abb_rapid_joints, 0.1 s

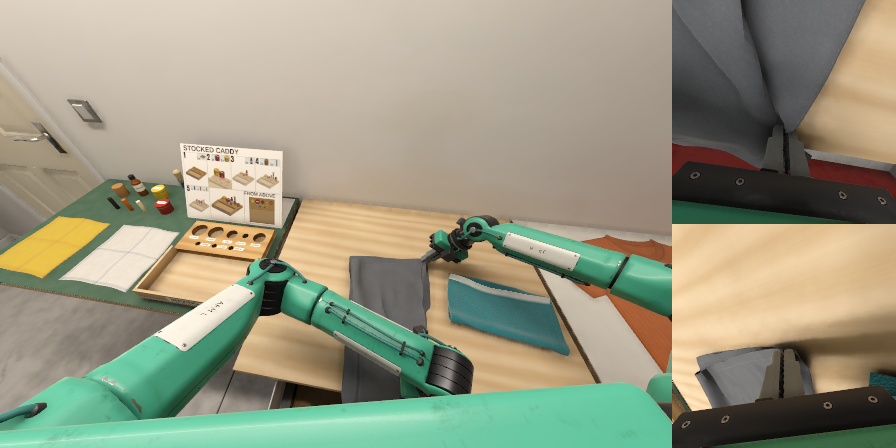R joints 57 65 -80 96 -84 51 42, 569 -344 183, 16 44 -88, -31 -83 -47, 2. L joints 57 -15 -106 103 57 -91 -68, 206 -200 167, 1 -1 -100, -20 -98 1, 4. Torso joints 677. Base. Camera 135 -8 820, 70 -4 -71, -6 -100 0
T_ROB_R: MoveAbsJ [57.4,65.3,-80.2,96.3,-84.5,51.1,42.2], vmax, fine, tool0;
T_ROB_R: g_MoveTo 2.4;
T_ROB_L: MoveAbsJ [57.4,-15.5,-106.2,103.2,57.3,-91.2,-68.4], vmax, fine, tool0;
T_ROB_L: g_MoveTo 3.7;
Set_torso [677.2];
Set_base [0.0,0.0,0.0];

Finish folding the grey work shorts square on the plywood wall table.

T_ROB_R: MoveAbsJ [57.4,65.3,-80.1,96.3,-84.4,51.1,42.2], vmax, fine, tool0;
T_ROB_R: g_MoveTo 3.1;
T_ROB_L: MoveAbsJ [57.3,-15.3,-106.5,103.1,57.1,-90.9,-68.5], vmax, fine, tool0;
T_ROB_L: g_MoveTo 3.9;
Set_base [0.1,0.1,0.0];
